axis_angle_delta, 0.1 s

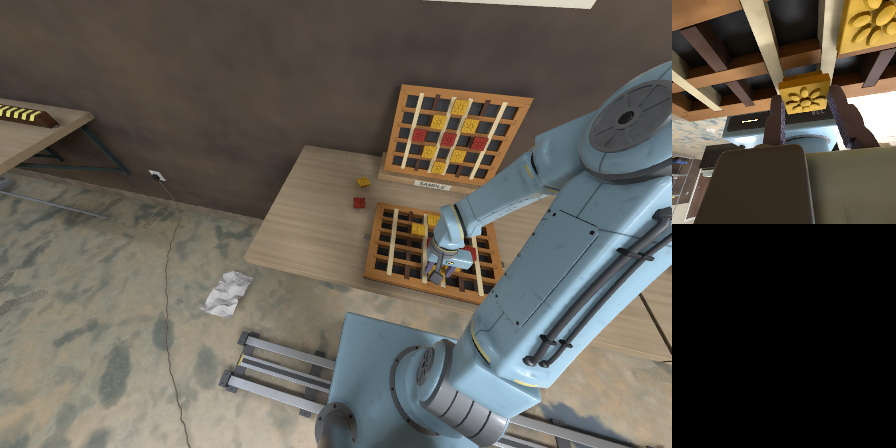R 341 5 60, -17 1 -99, 0 -100 -1, 43. Base. Camera 11 202 657, 57 14 -81, 24 -97 0

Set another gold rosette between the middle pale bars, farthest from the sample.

position: 0.0 0.0 -0.3; rotation: -0.78 -0.53 0.33 0.1; gripper: 3.4
base: 0.0 0.0 0.0
